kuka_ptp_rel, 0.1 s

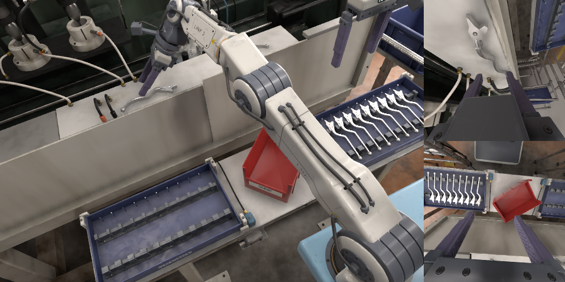R joints -28 8 87 0 85 28, 609 -8 425, 0 0 -100, 0 100 0, 80. L joints 9 63 27 -38 75 -108, 913 427 300, 16 62 -77, -97 25 0, 47. Torso joints 748. Camera 239 444 846, 58 -16 -80, -41 -91 -11

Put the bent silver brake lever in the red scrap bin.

L: PTP_REL {A1 0.14, A2 -0.04, A3 0.69, A4 -0.07, A5 -0.60, A6 0.26}
L: GRIP(30.0)
